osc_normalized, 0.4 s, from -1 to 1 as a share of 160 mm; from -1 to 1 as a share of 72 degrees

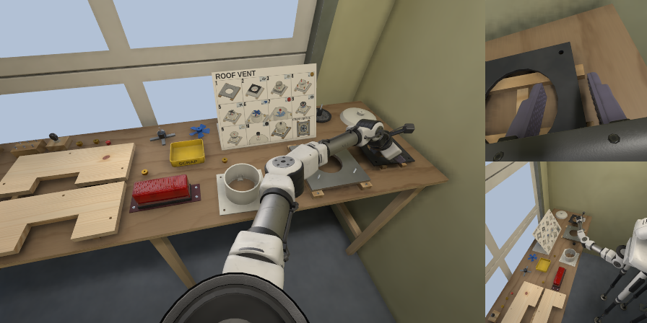R 749 -629 52, 4 -79 -61, -100 -6 0, 48. Base. Camera 250 -7 606, 68 -6 -73, -9 -100 0

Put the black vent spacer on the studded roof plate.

[0.010, -0.008, -0.103, 0.000, 0.000, 0.000, 0.86, 0.000, 0.000, 0.000]
